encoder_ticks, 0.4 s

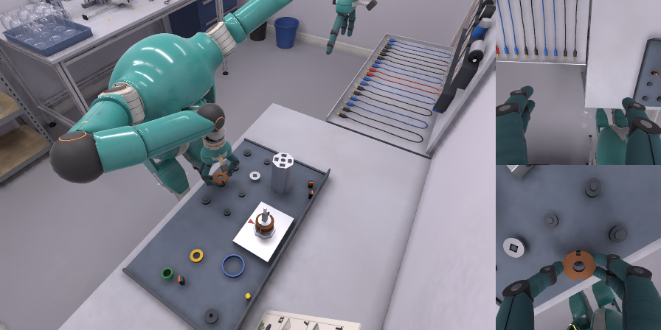R joints 131 78 -96 136 -76 74 23, 363 -167 49, 0 1 -100, -51 -86 -1, 41, tips 0 -30 145, 12 29 146, -12 29 146. L joints 146 84 -88 81 -66 115 -58, 485 348 301, 0 0 -100, 0 -100 0, 126, tips 0 75 145, 12 -74 147, -12 -74 147. Torso joints 393. Base. Camera 748 -564 728, -38 54 -76, 83 55 -2
3541,2930,952,3593,1182,2888,2305,41,0,-30,145,12,29,146,-12,29,146,3705,3003,1052,2972,1300,3359,1390,126,0,75,145,12,-74,147,-12,-74,147,393,0,0,2048

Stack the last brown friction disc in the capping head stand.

3638,2956,981,3488,1310,2988,2375,26,0,-14,141,12,16,144,-12,15,143,3704,3003,1052,2972,1300,3358,1390,126,0,75,145,12,-74,147,-12,-74,147,394,0,0,2048
